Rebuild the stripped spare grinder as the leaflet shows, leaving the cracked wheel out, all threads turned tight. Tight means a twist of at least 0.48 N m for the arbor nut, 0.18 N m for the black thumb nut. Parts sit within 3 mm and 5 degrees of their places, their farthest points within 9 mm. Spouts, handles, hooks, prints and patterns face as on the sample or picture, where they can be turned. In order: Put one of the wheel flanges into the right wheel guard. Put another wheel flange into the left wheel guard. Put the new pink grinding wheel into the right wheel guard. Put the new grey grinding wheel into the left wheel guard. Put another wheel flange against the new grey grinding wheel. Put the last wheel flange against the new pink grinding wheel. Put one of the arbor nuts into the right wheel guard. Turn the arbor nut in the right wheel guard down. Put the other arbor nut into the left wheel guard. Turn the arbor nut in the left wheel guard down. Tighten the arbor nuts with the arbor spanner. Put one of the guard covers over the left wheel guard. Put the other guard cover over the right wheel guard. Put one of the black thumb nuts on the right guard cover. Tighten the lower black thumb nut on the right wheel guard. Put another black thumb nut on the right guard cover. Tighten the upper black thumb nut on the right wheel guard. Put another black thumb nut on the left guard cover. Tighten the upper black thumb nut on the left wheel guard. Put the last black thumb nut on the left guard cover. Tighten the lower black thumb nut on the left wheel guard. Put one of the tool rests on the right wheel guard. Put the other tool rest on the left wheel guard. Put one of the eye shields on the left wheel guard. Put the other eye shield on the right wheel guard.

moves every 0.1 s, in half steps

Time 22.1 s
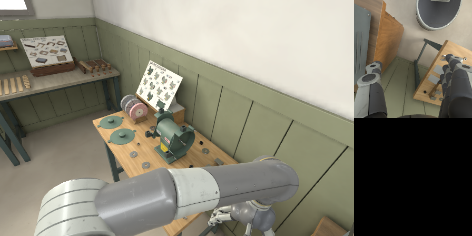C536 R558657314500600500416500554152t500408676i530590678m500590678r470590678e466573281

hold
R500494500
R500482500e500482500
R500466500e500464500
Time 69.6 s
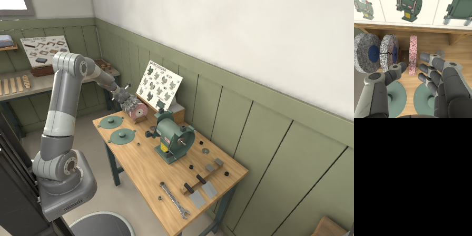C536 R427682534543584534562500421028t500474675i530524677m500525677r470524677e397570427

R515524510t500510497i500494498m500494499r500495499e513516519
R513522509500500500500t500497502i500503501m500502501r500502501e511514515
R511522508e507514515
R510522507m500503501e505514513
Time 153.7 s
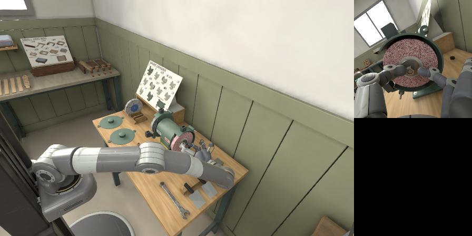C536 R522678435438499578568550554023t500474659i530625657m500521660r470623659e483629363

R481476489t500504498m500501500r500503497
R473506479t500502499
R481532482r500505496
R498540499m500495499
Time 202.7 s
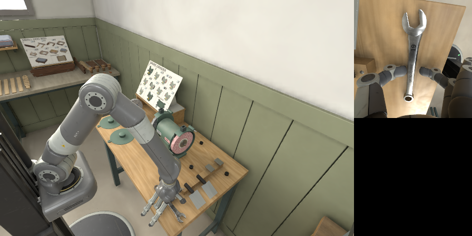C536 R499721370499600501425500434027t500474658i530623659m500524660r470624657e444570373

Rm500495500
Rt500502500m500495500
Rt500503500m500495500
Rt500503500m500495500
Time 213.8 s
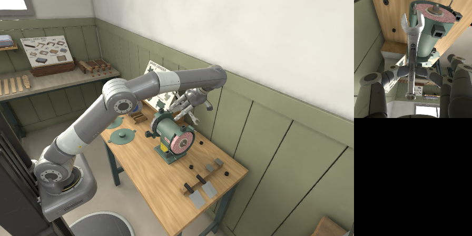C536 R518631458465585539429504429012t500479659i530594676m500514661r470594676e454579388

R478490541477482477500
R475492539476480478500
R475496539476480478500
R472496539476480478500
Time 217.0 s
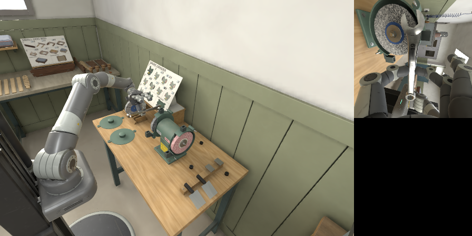C536 R456660485554520418513402485012t500479659i530594676m500514661r470594676e391605456

R468540465463500503500e433550522
R481536450466502503500e454536514
R495528448470504504500
R503520458478504504500
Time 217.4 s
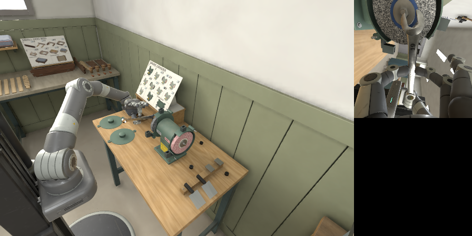C536 R451668475553499415516402511012t500479659i530594676m500514661r470594676e381613459

R505510476489502502500
hold
hold
hold
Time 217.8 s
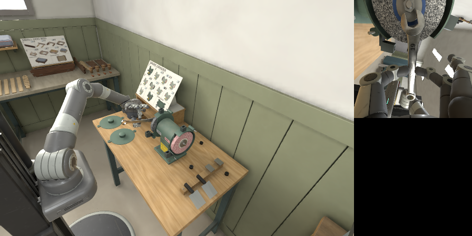C536 R452669472552496415517403515012t500479659i530594676m500514661r470594676e381614460

hold
R511502491
R520504485500498500500
R520506492
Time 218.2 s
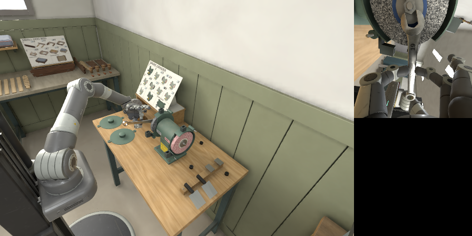C536 R455670471553496415517403516012t500479659i530594676m500514661r470594676e383613459

R513506502
R507504505
R503502502
hold
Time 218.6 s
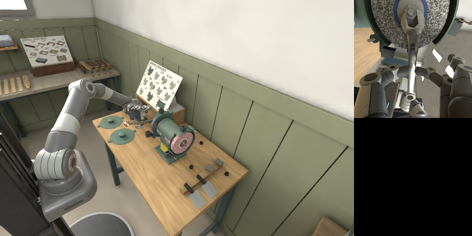C536 R456671471553496415517403515012t500479659i530594676m500514661r470594676e384614460

hold
R504502501
R510504502
R512506504
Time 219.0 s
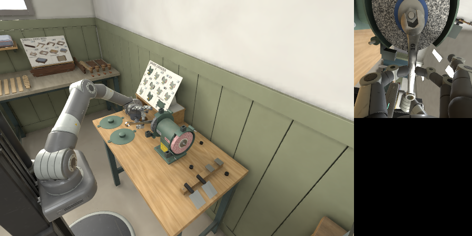C536 R457671472553496415517403515012t500479659i530594676m500514661r470594676e384615460

R511506505501500498500
R506510502505500493500
R500514497508500489500
R498520496513500482500
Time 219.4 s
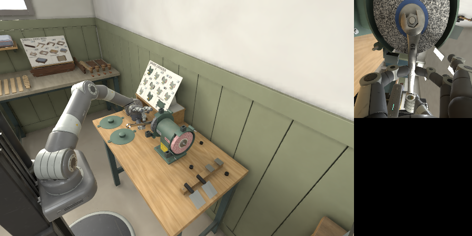C536 R458674472552496415510401511012t500479659i530594676m500514661r470594676e386617461

R498526496519500477500
R497526498520500475500
R498524499518500478500
R498522499514500483500
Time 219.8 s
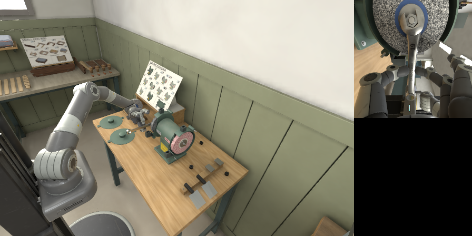C536 R458680472552498415492400497012t500479659i530594676m500514661r470594676e388619462

R501518498512500486500
hold
hold
R500502500500500500500
hold
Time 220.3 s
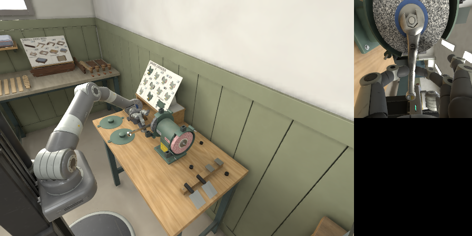C536 R458681472552499415488401493012t500479659i530594676m500514661r470594676e389620462

hold
R500496497497500505500
R498492499494500508500
R497492498495500507500
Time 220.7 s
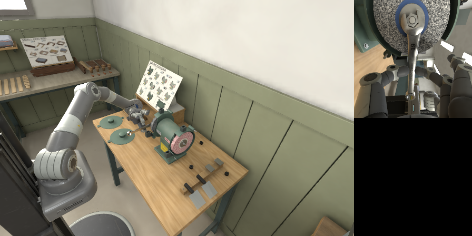C536 R458680472552499415491401495012t500479659i530594676m500514661r470594676e388619462

R493494495
R491496491
R487496491e501484496
R484496488
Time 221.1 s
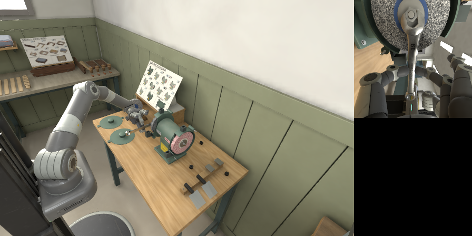C536 R456680470552499415492400496012t500479659i530594676m500514661r470594676e388617461

R485496487
R490498490
R495498497
hold
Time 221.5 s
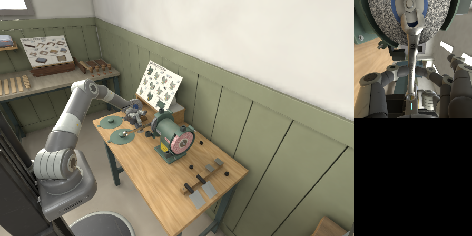C536 R453679468552499415492400496012t500479659i530594676m500514661r470594676e387614460

hold
R489498509
R474494516503502502500
R449480503511506505500
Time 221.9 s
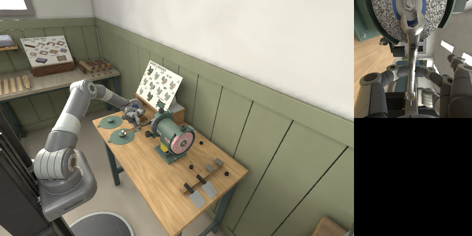C536 R449678471551501414493400495012t500479659i530594676m500514661r470594676e385615460

R431464476521510508500
R434458448527514510500
R451462431529518511500
R484474418529522511500
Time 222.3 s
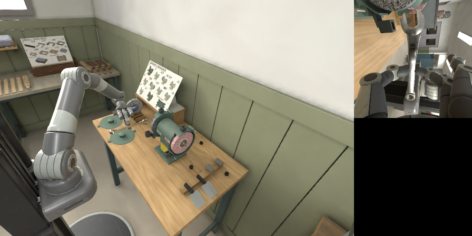C536 R436671459541522412499403475012t500479659i530594676m500514661r470594676e386594450

R516484411530524509500
R537492413530526506500e570422422
R543498418529526504500
R547500423528526502500
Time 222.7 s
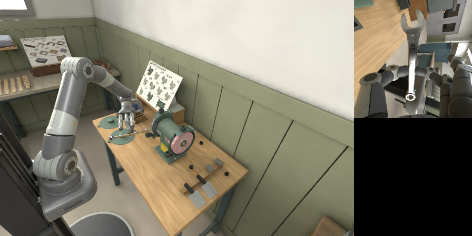C536 R444670440524543413496411455012t500479659i530594676m500514661r470594676e399576433

R548500429529526501500
R550502430528528498500
R550504433527528497500
R549506434525526496500
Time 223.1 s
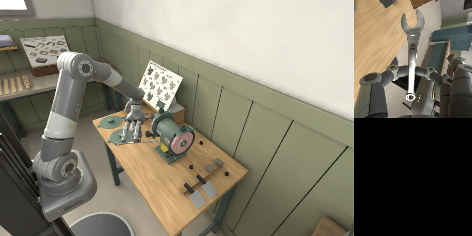C536 R454672425507560421484422439012t500479659i530594676m500514661r470594676e407567419

R549506434525526496500
R549508434525528496500
R551512435525528493500
R551516435523526492500
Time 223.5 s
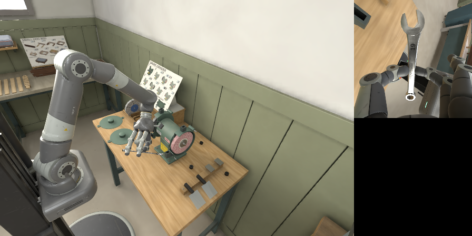C536 R465675411494574433467436431012t500479659i530594676m500514661r470594676e411562407

R549520437524526490500
R551524438524526490500
R552528436524526490500
R551534438524526490500
